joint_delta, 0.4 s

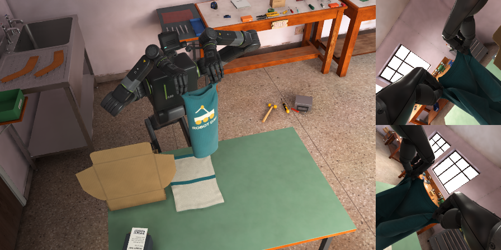R joints 121 32 -55 106 71 -97 41, 428 -84 591, 50 -1 -87, 78 44 44, 0, tips 13 51 121, 22 46 124, 2 54 128, -13 47 122, -27 49 110. L joints 139 36 -79 105 83 -78 44, 429 66 593, 50 -1 -87, -76 47 -45, 0, tips 15 -46 122, 22 -52 126, 3 -49 125, -13 -47 122, -28 -49 110. Torso joints 290. Base. Camera 1544 -506 1499, -68 26 -68, 42 90 -8

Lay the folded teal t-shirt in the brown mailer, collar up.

R500499499498499501500500t507529481i496479488m504482490r500499500l500500500 L499501500499500501498500t506468479i497526488m502512493l500499500 B442392433
